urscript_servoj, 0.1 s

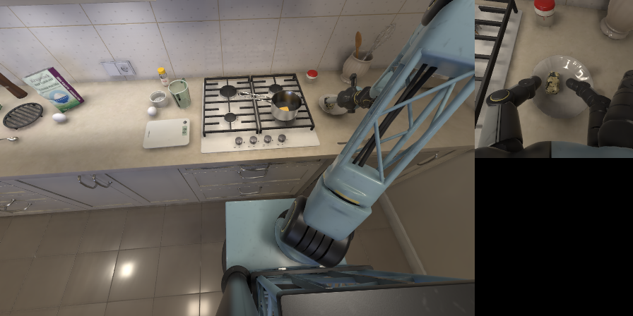R joints 32 30 -7 119 103 31 -46, 697 -343 59, 70 2 -71, 6 -100 3, 46, tips 0 -36 176, 30 124 157, 0 34 178, -30 125 157. Torso joints 486. Base. Camera 6 200 713, 49 -2 -87, -5 -100 0
servoj([0.5620, 0.5300, -0.1268, 2.0750, 1.7949, 0.5360, -0.7948])
rq_move(177)
set_thumb([0.000, -0.036, 0.176])
set_index([0.030, 0.124, 0.157])
set_middle([0.000, 0.034, 0.178])
set_ring([-0.030, 0.125, 0.157])
set_torso([0.486])
set_base([0.000, 0.000, 0.0000])

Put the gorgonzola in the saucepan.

servoj([0.5540, 0.5568, -0.1309, 2.0830, 1.8745, 0.5375, -0.8606])
rq_move(178)
set_thumb([0.000, -0.037, 0.176])
set_index([0.030, 0.125, 0.157])
set_ring([-0.030, 0.124, 0.157])
